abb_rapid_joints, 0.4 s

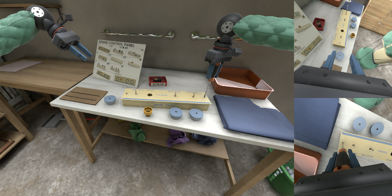R joints 113 54 -99 110 106 -95 30, 706 -270 187, -1 0 -100, -42 91 0, 33. L joints 92 69 -69 105 131 -82 -49, 695 337 272, 0 -71 -71, -100 1 0, 44. Torso joints 444. Base. Camera 147 8 440, 81 6 -59, 8 -100 0
T_ROB_R: MoveAbsJ [113.4,54.4,-98.6,110.2,106.2,-95.1,30.4], vmax, fine, tool0;
T_ROB_R: g_MoveTo 32.6;
T_ROB_L: MoveAbsJ [92.3,68.8,-69.4,104.8,131.4,-82.1,-49.0], vmax, fine, tool0;
T_ROB_L: g_MoveTo 44.3;
Set_torso [444.4];
Set_base [0.0,0.0,0.0];

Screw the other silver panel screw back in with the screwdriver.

T_ROB_R: MoveAbsJ [116.3,53.9,-102.6,110.4,107.1,-92.9,81.1], vmax, fine, tool0;
T_ROB_R: g_MoveTo 0.0;
T_ROB_L: MoveAbsJ [92.4,68.8,-69.4,104.7,131.4,-82.1,-48.9], vmax, fine, tool0;
Set_torso [443.5];
